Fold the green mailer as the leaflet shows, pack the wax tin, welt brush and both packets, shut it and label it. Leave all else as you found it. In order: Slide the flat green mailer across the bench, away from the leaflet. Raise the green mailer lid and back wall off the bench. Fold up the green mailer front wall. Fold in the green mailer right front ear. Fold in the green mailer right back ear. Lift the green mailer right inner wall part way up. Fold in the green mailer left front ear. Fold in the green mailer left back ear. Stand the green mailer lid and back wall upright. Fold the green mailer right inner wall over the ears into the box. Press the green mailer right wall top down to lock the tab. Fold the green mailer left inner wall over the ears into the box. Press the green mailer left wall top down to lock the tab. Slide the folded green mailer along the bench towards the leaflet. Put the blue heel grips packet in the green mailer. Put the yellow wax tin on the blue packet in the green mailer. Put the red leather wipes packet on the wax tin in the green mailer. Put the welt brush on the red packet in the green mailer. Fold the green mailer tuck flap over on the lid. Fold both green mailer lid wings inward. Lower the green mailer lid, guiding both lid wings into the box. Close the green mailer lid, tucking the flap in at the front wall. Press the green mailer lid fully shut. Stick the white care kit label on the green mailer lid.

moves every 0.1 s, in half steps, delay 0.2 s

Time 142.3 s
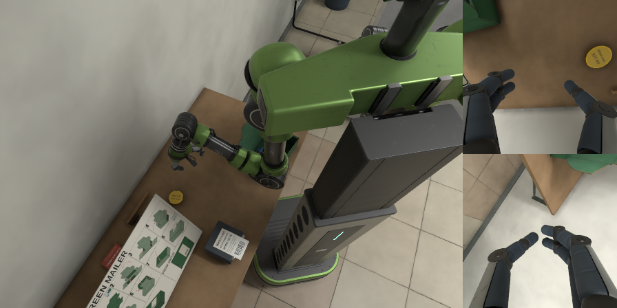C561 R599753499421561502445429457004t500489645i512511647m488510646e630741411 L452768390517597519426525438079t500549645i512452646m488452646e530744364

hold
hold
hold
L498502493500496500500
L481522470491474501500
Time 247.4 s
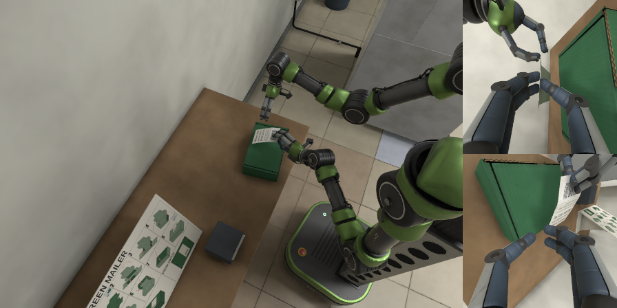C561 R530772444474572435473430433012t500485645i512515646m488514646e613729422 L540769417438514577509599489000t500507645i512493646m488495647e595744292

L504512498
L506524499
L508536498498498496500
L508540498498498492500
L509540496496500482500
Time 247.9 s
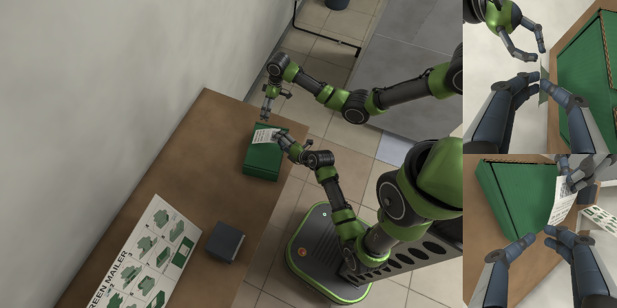C561 R530772444474572435473430433012t500485645i512515646m488514646e613729422 L541773417438514577509599489000t500507645i512493646m488495647e595744292

L511538495492500475500
L511530495490500467500
R500498496 L512524496488500463500
R494502474 L510518497488500462500
R488506450 L508516498489500461500
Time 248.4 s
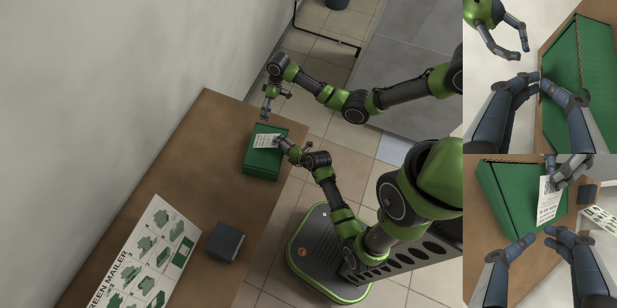C561 R530772444474572435473430433012t500485645i512515646m488514646e613729422 L543780417441528576526595484000t500507645i512493646m488495647e595744294

R482510428500498500500 L506514499489500461500
R480512420 L505510497490502462500
R479514417 L504506498493502472500
R478516419 L504502498
R481530431
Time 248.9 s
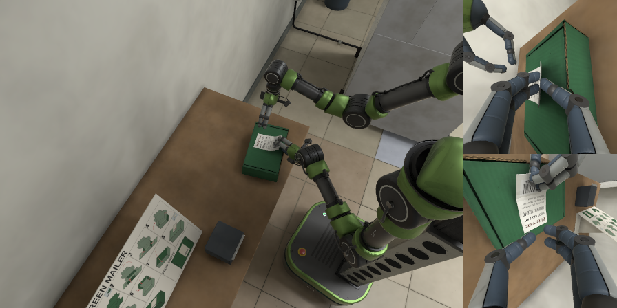C561 R527774432475572435473431433012t500485645i512515646m488514646e613731417 L544783416451547573549585478000t500507645i512493646m488495647e594744299

R488544448
R493550468
R498546483
R499538494
R502530499
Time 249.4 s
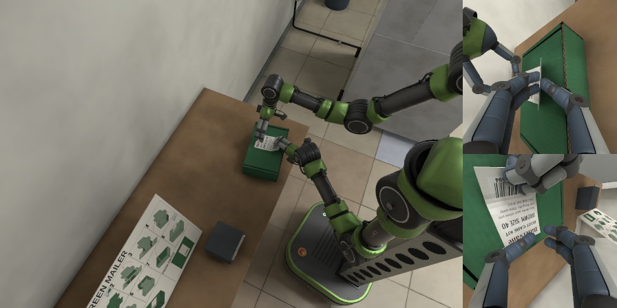C561 R524782422475572435474430433012t500485645i512515646m488514646e613732413 L544784416453549573551583477000t500507645i512493646m488495647e594744299

R502524499
R502522499t500497501
Rt500494502
Rt500492503 Lt500493497i500505499m500507497
Rt500489504 L500496500t500498499i500502500m500502499
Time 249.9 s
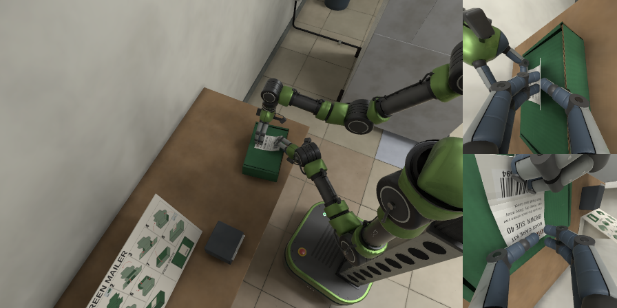C561 R524786422475572435474430433006t500492642i512515646m488514646e613732413 L544784416453549573551583477000t500507645i512493646m488495647e594744300

Rt500487505 L500492500t500501500i500499500m500499500
Rt500486505 L500488500t500502500i500498500m500498500
Rt500484506 L500488500t500503500i500496500m500496500
Rt500482506 L500490500t500504500i500495500m500496500
Rt500481506 L504494498t500508500i500494500m500491500
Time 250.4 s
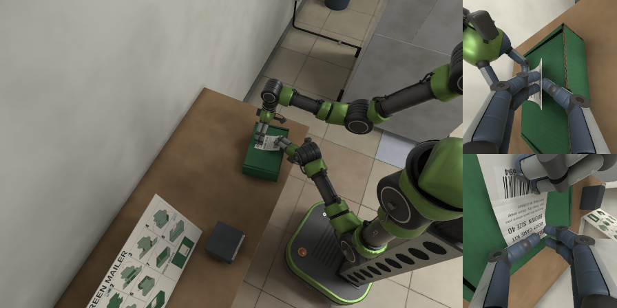C561 R524786422475572435474431433005t500492642i512515646m488514646e613732413 L544782416453549573551583477000t500509645i512491646m488493647e594744300

R500510496t500480506 L515494495t500509500
Rt500478506 L530496489t500507500i500496501
Rt500477506 L545496487t500504500
Rt500476507 L552494483t500502499
Rt500474507 L556494483t500501499
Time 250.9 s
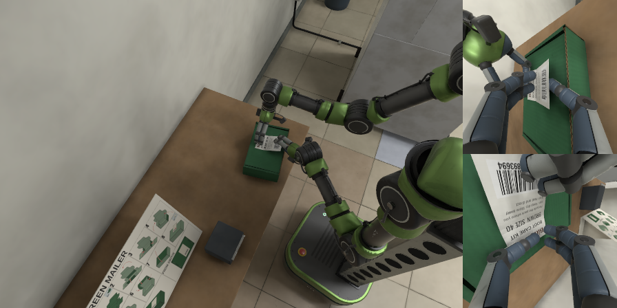C561 R524786422475572435474431433006t500491643i512515646m488514646e613732413 L546782416452549573551583477018t500520646i512485647m488484647e594744298

Rt500473507 L552494483t500500499
Rt500473506 L535496489t500499500
Rt500473506 Lt500498500
Rt500472505 L506500499
Rt500471505 Lt500498500
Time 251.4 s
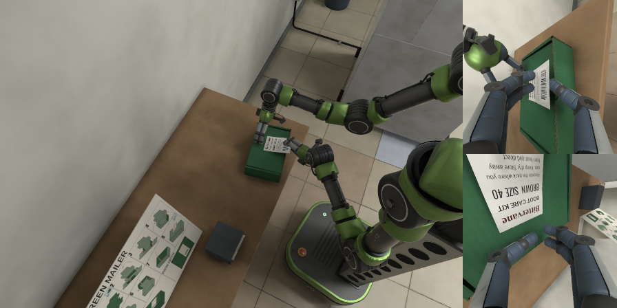C561 R523785422474572435474430433009t500488645i512515646m488514646e612732413 L555781413453549573551583477018t500519645i512484647m488484647e595744294

hold
Rt500470505 L500500500
Rt500470505 Lt500499500
Rt500469505 Lt500499500
Rt500469505
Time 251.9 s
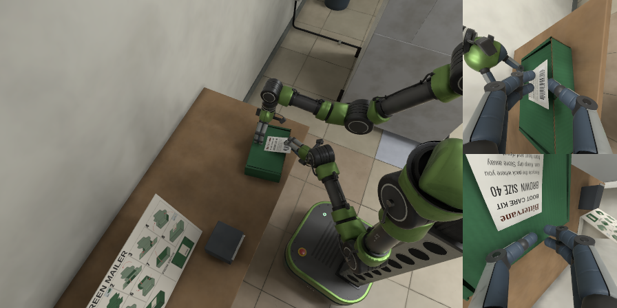C561 R523785422474572435474430433010t500487645i512515646m488514646e612732413 L555781413453549573551583477016t500518645i512484647m488484647e595744293

Rt500468505 L497502504
hold
Rt500467505
hold
Rt500466504
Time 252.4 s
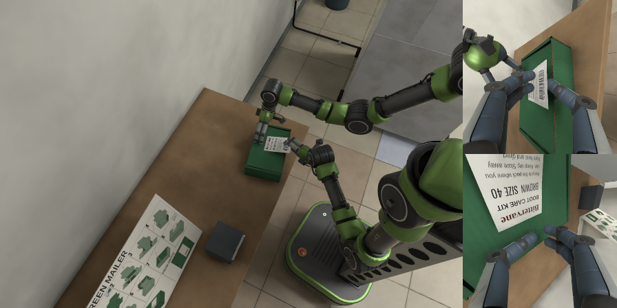C561 R523785422474572435474430433011t500486645i512515646m488514646e612732413 L555781413453549573551583477016t500517645i512484647m488484647e595744294

Lt500500501
Rt500466504
Lt500501500i500505500m500506500
Rt500466504
Li500506500m500506500
Li500506500m500506500
Li500506500m500506500
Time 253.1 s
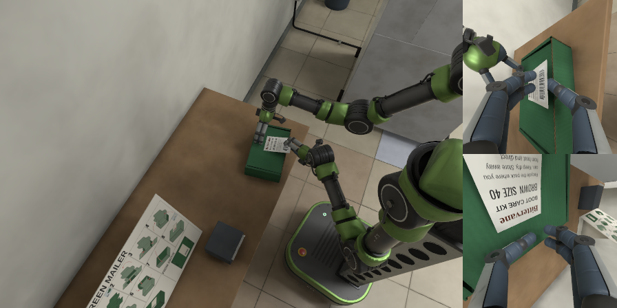C561 R523784421474572435474430433012t500485645i512515646m488514646e612732413 L555781413453549573551583477012t500518645i512489647m488489647e595744294

Li500506500m500506500
Lt500497499i500502499m500502499
Lt500493497i500503497m500503497
Lt500490496i500505496m500505496
Lt500492497
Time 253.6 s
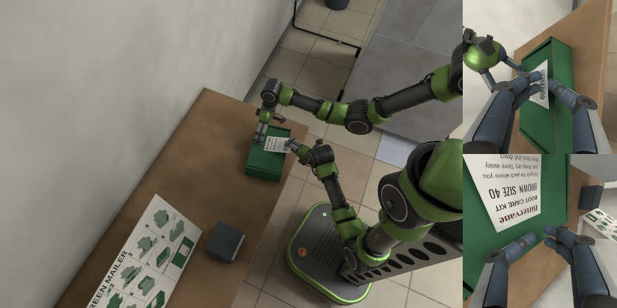C561 R523784421474572435474430433012t500485645i512515646m488514646e612732413 L555781413453549573551583477004t500517645i512495646m488495647e595744294

Lt500494498m500504498
Li500504499
Lt500496499
hold
hold
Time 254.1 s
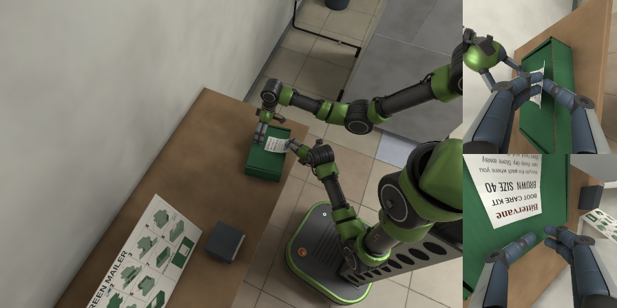C561 R523784421474572435474430433012t500485645i512515646m488514646e612732413 L555781413453549573551583477000t500511643i512497645m488497644e595744294

Lt500495498i500504498m500505498
hold
hold
L498492501500498504500m500504499
L498480501503498514500
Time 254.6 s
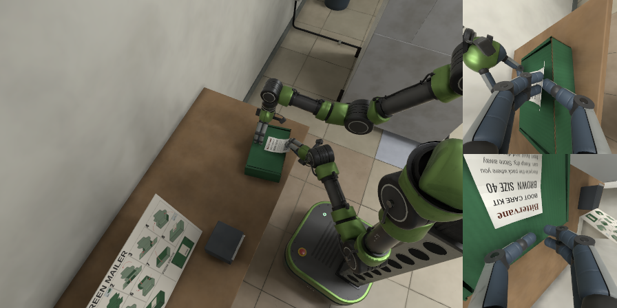C561 R523784421474572435474430433012t500485645i512515646m488514646e612732413 L555781413453549573551583477000t500511643i512497645m488497644e595744294

L496468502506498521500
L496462502506498526500i500505498m500505498
L495460503507498528500
L497458504508498530500
L497458504508498530500
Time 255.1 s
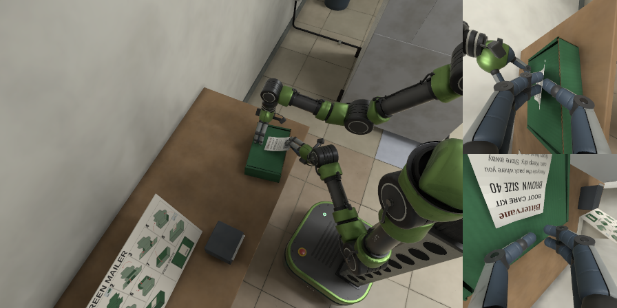C561 R523784421474572435474430433012t500485645i512515646m488514646e612732413 L554776413447542574542589480000t500511643i512498645m488497645e594744292

L497458504508500530500
L497464504508500525500
Rt500467505
hold
hold
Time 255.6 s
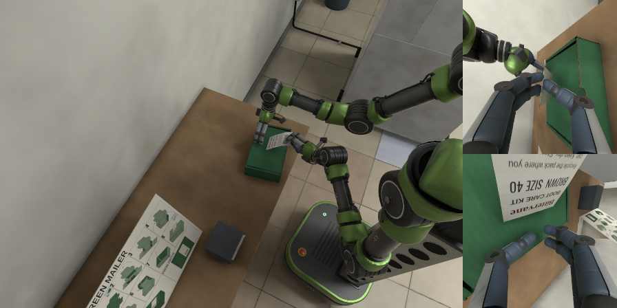C561 R523784421474572435474430433012t500485645i512515646m488514646e612732413 L553767413440526575523596485000t500511643i512498645m488498645e593743289

hold
hold
hold
hold
L497502504
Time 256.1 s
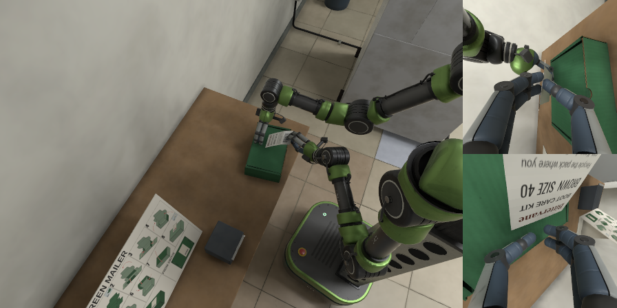C561 R523784421474572435475430433012t500485645i512515646m488514646e612732413 L553767413439525576522596486000t500511643i512498645m488498645e593743289

hold
hold
L499502503
hold
hold
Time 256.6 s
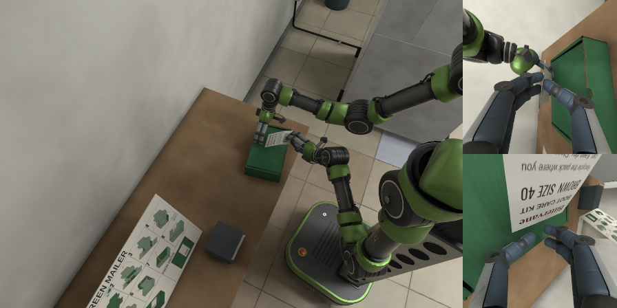C561 R523784421474572435475430433012t500485645i512515646m488514646e612732413 L553767414439525576522596486000t500511643i512498645m488498645e593743289

R508498507499498498500
R510476515499496498500
R516466537t500468504
R524466557
R531470572t500482500
R536472576t500490500 L502500499
R536472576t500499499 L490504503501500506500
